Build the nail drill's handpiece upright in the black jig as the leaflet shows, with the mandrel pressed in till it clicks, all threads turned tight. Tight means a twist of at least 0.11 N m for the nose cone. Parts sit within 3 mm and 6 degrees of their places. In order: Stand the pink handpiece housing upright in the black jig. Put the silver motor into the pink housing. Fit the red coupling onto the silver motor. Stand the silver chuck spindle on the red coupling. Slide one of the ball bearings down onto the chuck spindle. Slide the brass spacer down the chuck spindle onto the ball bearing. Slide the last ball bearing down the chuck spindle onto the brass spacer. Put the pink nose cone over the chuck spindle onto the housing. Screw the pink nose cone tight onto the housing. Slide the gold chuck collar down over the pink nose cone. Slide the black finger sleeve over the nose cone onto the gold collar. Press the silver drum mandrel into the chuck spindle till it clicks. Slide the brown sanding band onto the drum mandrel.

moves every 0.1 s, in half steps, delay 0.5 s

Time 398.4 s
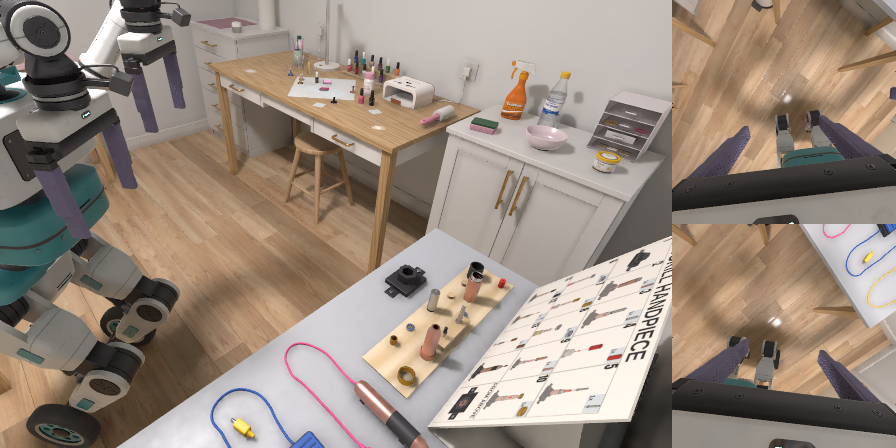C538 R410596377500600500491500400128e356543327 L410587451500600500491500400128e381535519

hold
R500496500 L500496500
R500486500e500486500 L500486500e500486500
R500472500e500470500 L500472500e500470500
R500458500e500460500 L500458500e500460500
R500450500e500458502 L500450500e500458498
R500452500e500458502 L500452500e498458498
R500458500e500460500 L500458500e500460498
R500462500e500460500 L500460500e500460500
R500462500e500460500 L500462500e500460500
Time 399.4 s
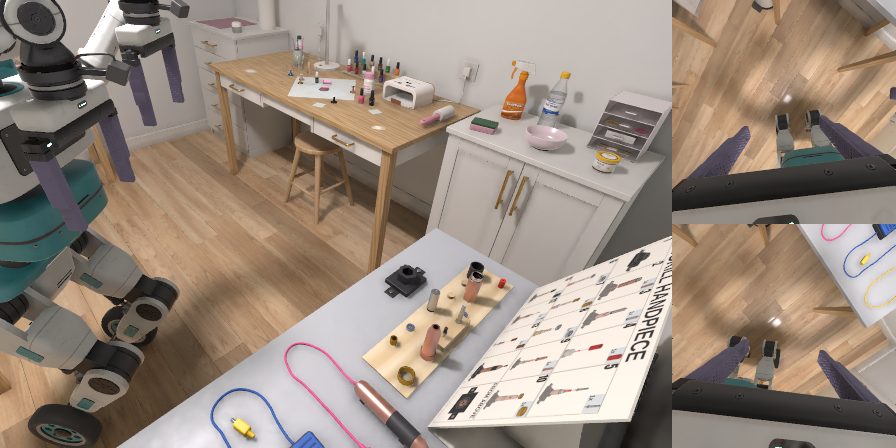C538 R410592377500600500491500400128e356540327 L410583452500600500491500400128e381532519

R500462500e500460500 L500462500e500460500
R500460500e500460500 L500460500e500460500
R500460500e500460500 L500460500e500460500
R500460500e500460500 L500462500e500460500
R500462500e500460500 L500462500e500460500
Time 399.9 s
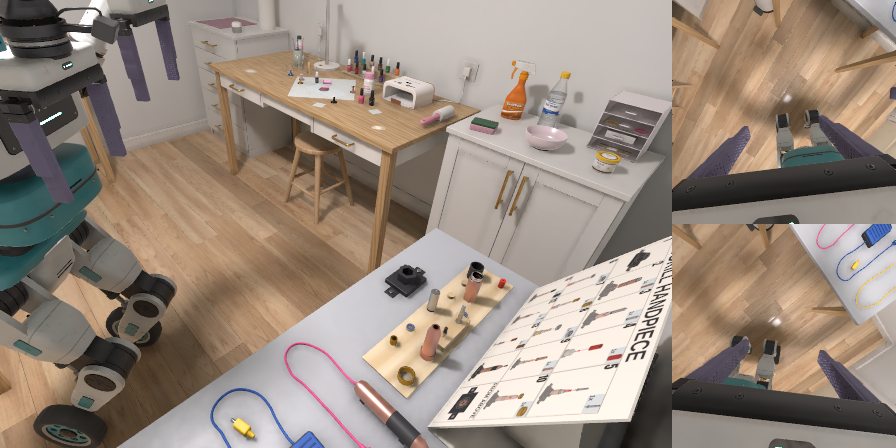C538 R410579377500600500491500400128e356528327 L410570451500600500491500400128e380520519

R500468500e500462498 L500466500e502462502
R500480500e500470496 L500478500e502468504
hold
R500500500
hold
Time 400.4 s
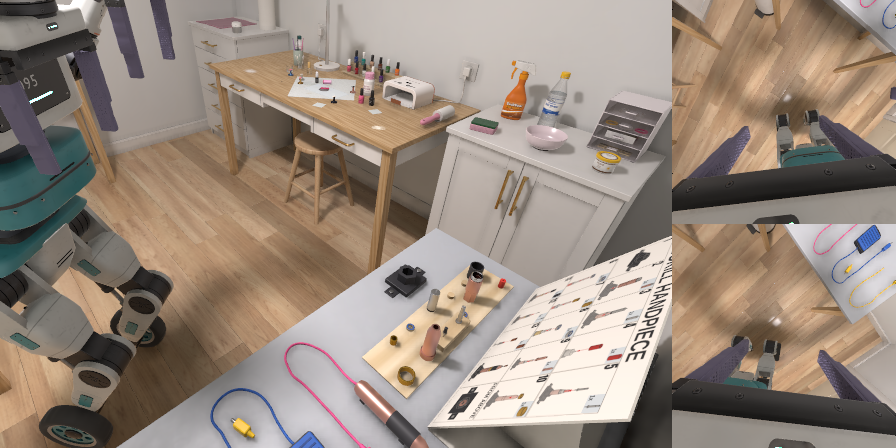C538 R410568377500600500491500400128e356517327 L410559451500600500491500400128e380509519

hold
hold
R500498500
B506500497
B514500492
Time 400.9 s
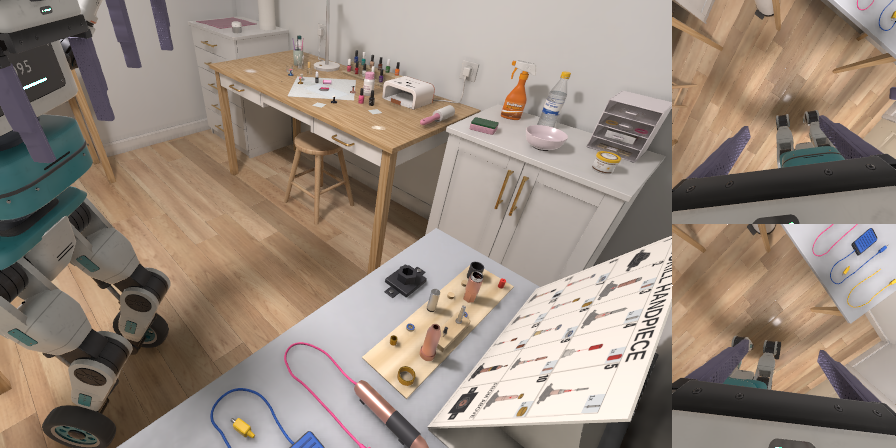C538 R410565377500600500491500400128e357511327 L410556451500600500491500400128e381503519

B523500487
B532499482
B540499478
B546499474
B552499471
B557498468
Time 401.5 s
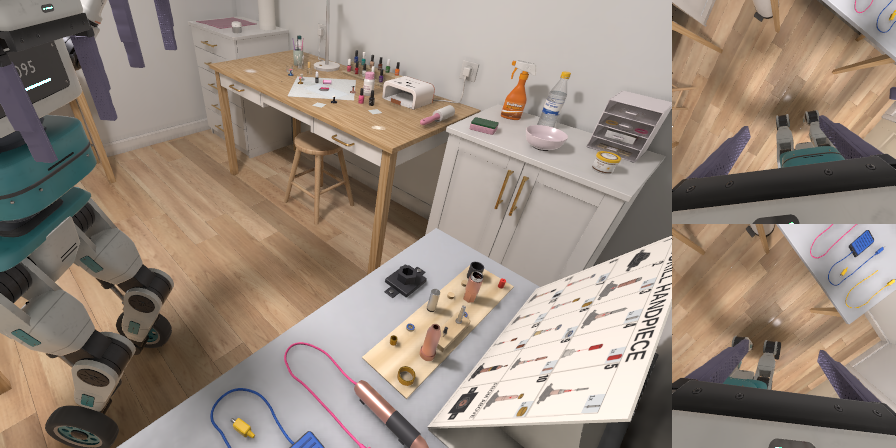C538 R413564376500600500490500401128e358511326 L414555450500600500490500401128e384503518

B562498465
B565498463
R500500498 L500500498 B567498462
B568498462
B568497462
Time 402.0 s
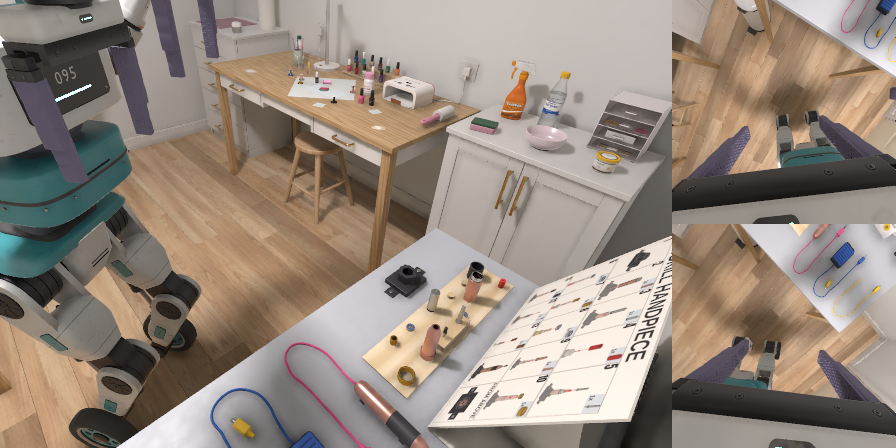C538 R431564363500600500480500402128e370511320 L439555437500600500480500402128e414503509

B567497463
B565498464
L500500500 B561498465
B557498468
B551499471
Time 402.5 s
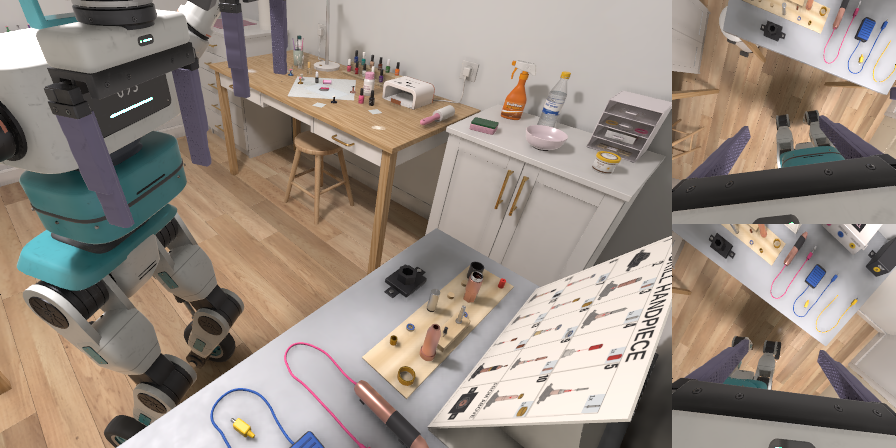C538 R456564342500600500466500406128e389511308 L475555414500600500466500406128e459503489

B545499474
B538499478
B531499483
R500500502 B522500488
B514500492
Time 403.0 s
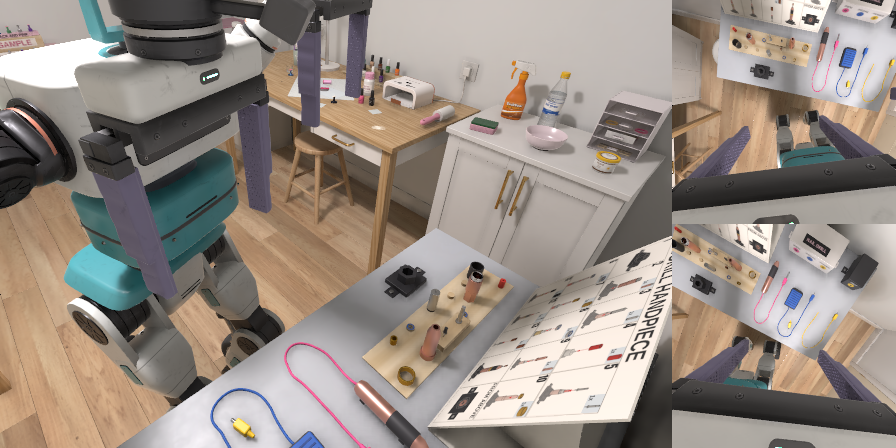C538 R474564321500600500455500411128e405511294 L502556390500600500455500411128e499503464

hold
hold
hold
L500500502
hold
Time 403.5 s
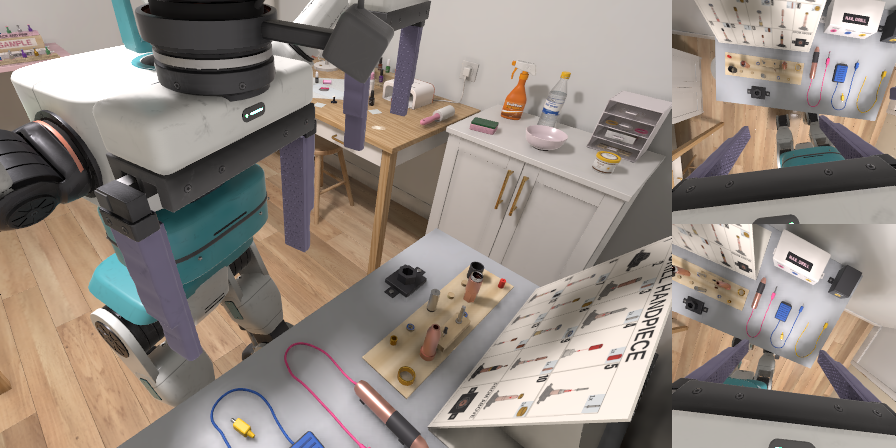C538 R485565306500600500448500415128e414511285 L518556373499600500448500414128e520503447

hold
hold
L512516502500498500460
L528534504500496500460
L548558507500492500460
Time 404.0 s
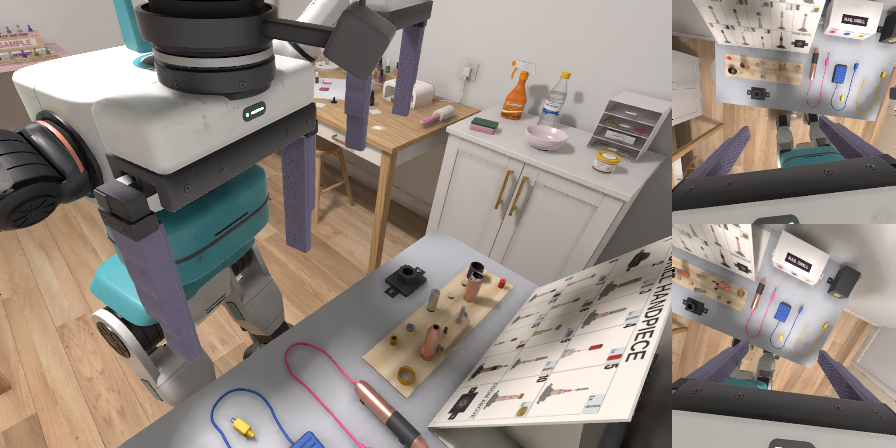C538 R485564306500600500448500415128e414511285 L518555373500600500448500415128e521503446

L562574509500488500500
L568582509500488500500e530532514
L570584509500488500460e528532512
L570582509500488498460e528534510
L570582511500488498464e528536508
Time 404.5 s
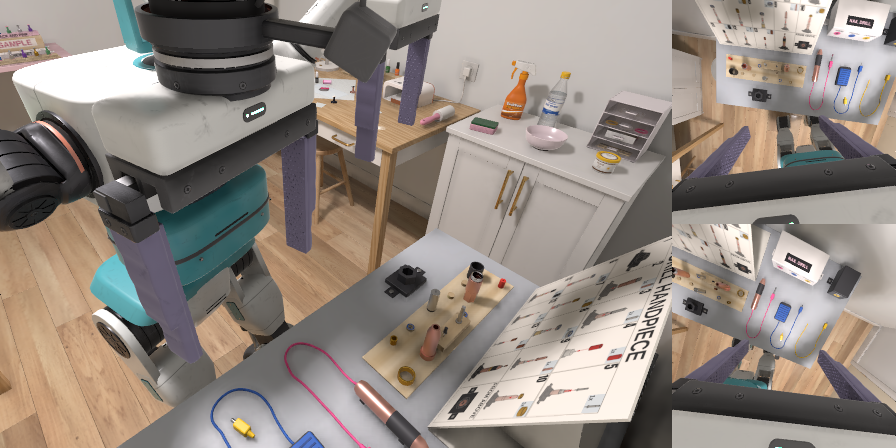C538 R485564306500600500448500415128e414511285 L522561373500600500450500414128e523505447

L570584511500488500500e528538506
L570584509500488500500e526538502
L570582509500488498500
L568582509498488498500
L568584509498488498500
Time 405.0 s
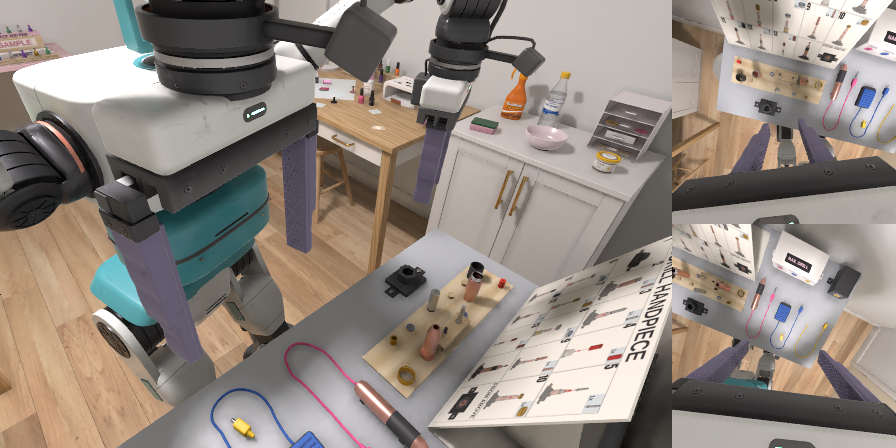C538 R485564306500600500448500415128e414511285 L539581375499600500459500409052e532514450

L570582511500488498500
L564578509500490498500
L554572507500490498500e520552490
L536554505500492498500e514540494
L520534502e506520496
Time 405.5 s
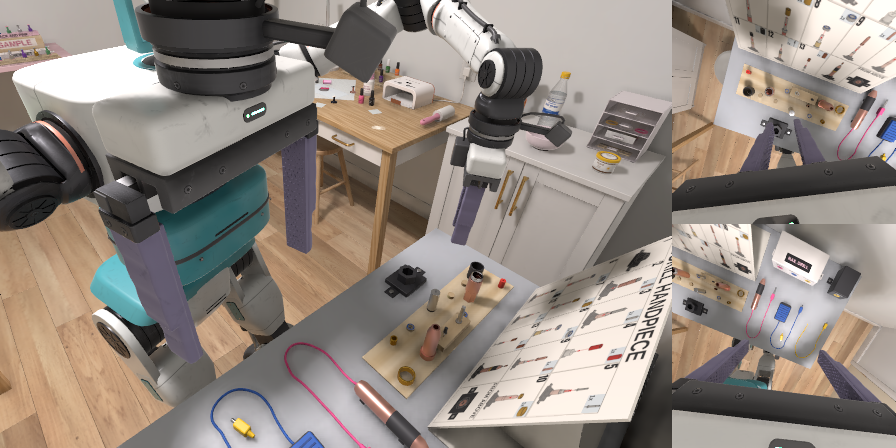C538 R485564306500600500448500415128e414511285 L560607379499600500471500404037e540525450

L508516500500498500500
L502508500500498500500
L500504500
hold
hold
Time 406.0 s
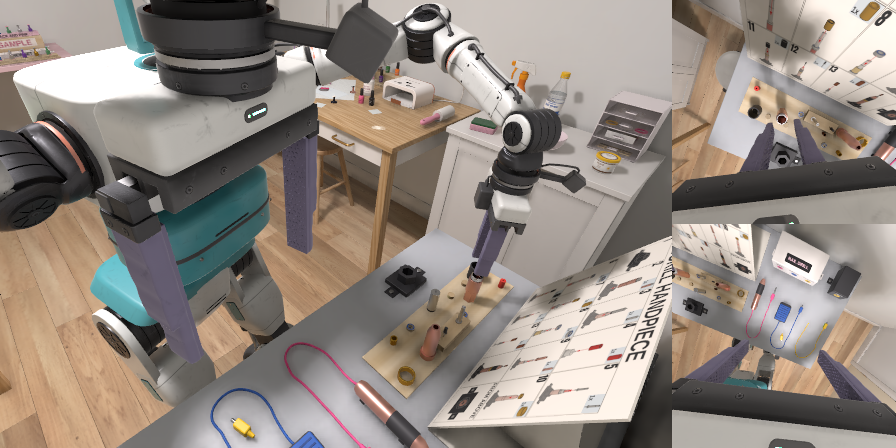C538 R485564306500600500448500415128e414511285 L573625381500600500479500402037e545539447

L500500500
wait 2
L502514502
L502528504
L502536504
L502538502
L502538500
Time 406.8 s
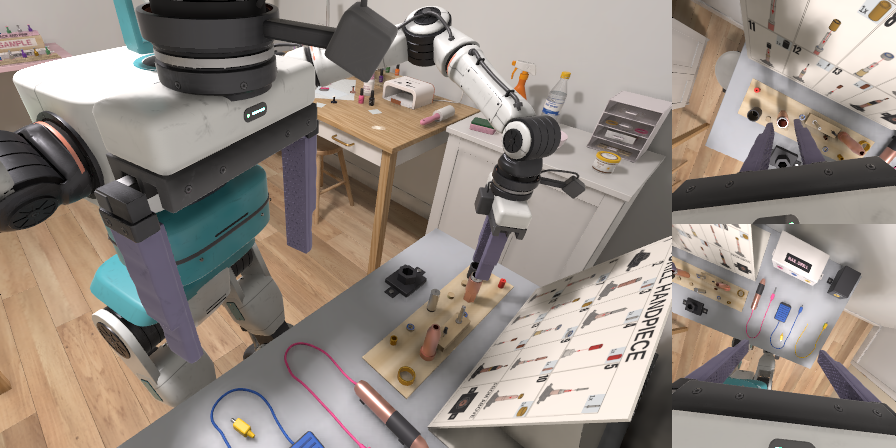C538 R485564306500600500448500415128e414511285 L575627381500600500481500402037e546540447

L500532498
L500522500
L500512500
L500506500
hold
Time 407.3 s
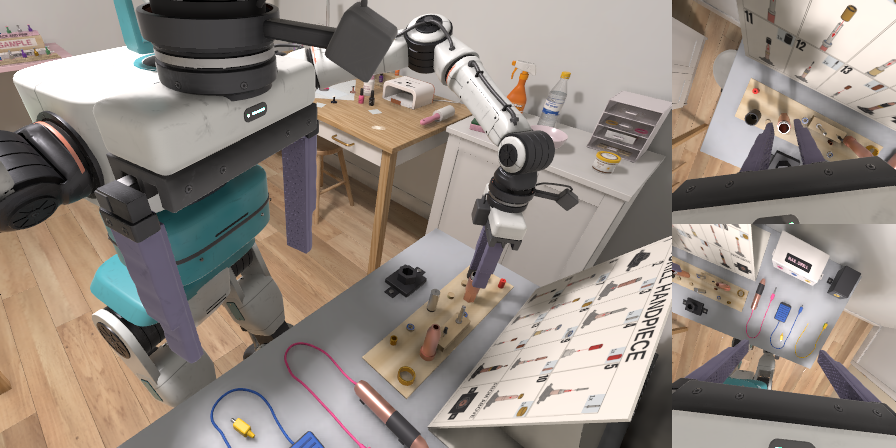C538 R485564306500600500448500415128e414511285 L575634381500600500481500402037e547543446

hold
L500500500500500500463
hold
hold
hold
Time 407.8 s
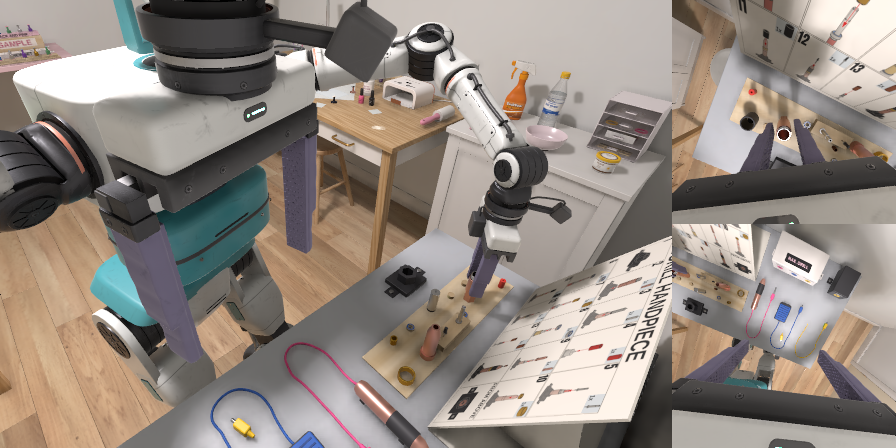C538 R485564306500600500448500415128e414511285 L575640381500600500481500402037e547546445

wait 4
L496480502e496482506
L486462506
L460456515500498500500e493478538
L434462527500496500500e493488556
L419468533500496500500e489482560
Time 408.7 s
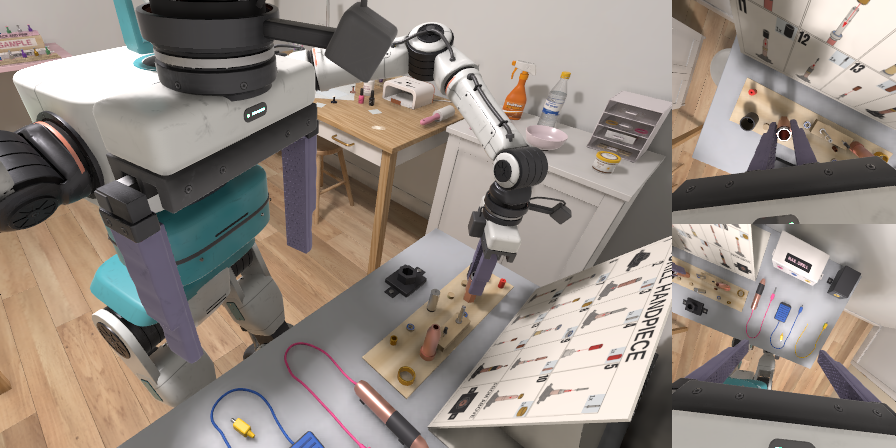C538 R485564306500600500448500415128e414511285 L575640381500600500481500402024e547546445

L415476535500496502500e485476550
L422486531500496502500e487484540
L436494527502496502500e492492530
L458500517e496496516
L476508510e498500508
